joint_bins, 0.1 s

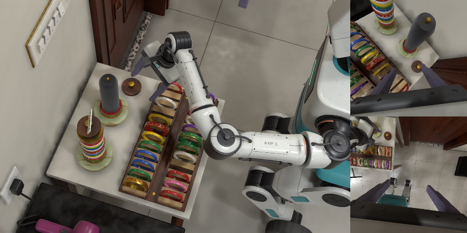R joints 150 12 -116 59 145 -113 45, 408 -109 397, 0 0 -100, 0 -100 0, 128. L joints 98 24 -84 74 75 -93 -71, 628 160 121, 34 11 -93, 83 -51 25, 87. Torso joints 216. Base. Camera 337 941 1531, 10 -45 -89, -94 -33 6

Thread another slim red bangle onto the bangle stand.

128 128 128 127 128 127 128 255 128 130 131 126 144 128 141 173 127 128 128 128
